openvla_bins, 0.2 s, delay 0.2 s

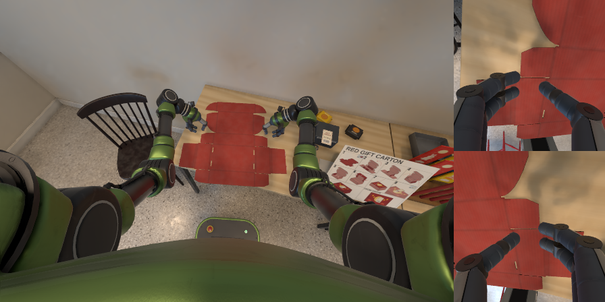R 231 -96 937, -17 43 89, 98 14 12, 25, tips 0 -21 145, 12 20 147, -12 20 147. L -151 -120 948, 17 45 88, 98 -1 -18, 25, tips 0 21 146, 12 -21 147, -12 -21 147. Base. Camera 1700, 0 -44 -90

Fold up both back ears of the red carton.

127 140 153 128 128 128 50 128 128 128 128 128 128 128 128 128 130 140 153 128 128 128 51 128 128 128 128 128 128 128 128 128 128 128 128
